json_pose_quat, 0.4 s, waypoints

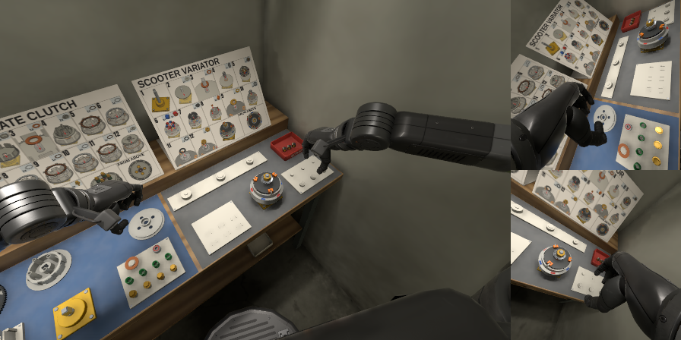R 429 -283 199, 0 -1 -100, 98 19 0, 29, tips 15 16 124, 15 78 126, 6 43 74, -10 40 66, -22 39 60. L 398 194 182, 0 0 -100, -90 44 0, 23, tips 16 -21 106, 17 -73 107, 6 -44 74, -10 -40 66, -21 -39 59. Base. Head -15 50. Camera 66 -20 666, 62 -17 -77, -26 -97 0
{"right": {"position": [0.429, -0.283, 0.199], "rotation": [0.003, 0.635, 0.772, -0.002], "gripper": 0.029, "thumb": [0.015, 0.016, 0.124], "index": [0.015, 0.078, 0.126], "middle": [0.006, 0.043, 0.074], "ring": [-0.010, 0.040, 0.066], "little": [-0.022, 0.039, 0.060]}, "left": {"position": [0.398, 0.194, 0.182], "rotation": [0.000, -0.531, 0.847, -0.001], "gripper": 0.023, "thumb": [0.016, -0.021, 0.106], "index": [0.017, -0.073, 0.107], "middle": [0.006, -0.044, 0.074], "ring": [-0.010, -0.040, 0.066], "little": [-0.021, -0.039, 0.059]}, "base": [0.000, 0.000, 0.000], "head": [-0.262, 0.872]}

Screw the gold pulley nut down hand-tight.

{"right": {"position": [0.421, -0.300, 0.202], "rotation": [0.001, 0.572, 0.820, -0.002], "little": [-0.021, 0.039, 0.059]}, "left": {"position": [0.397, 0.194, 0.182], "rotation": [0.000, -0.531, 0.847, 0.000], "thumb": [0.016, -0.020, 0.106], "index": [0.017, -0.074, 0.108], "middle": [0.006, -0.044, 0.075], "ring": [-0.010, -0.041, 0.066]}, "head": [-0.262, 0.871]}
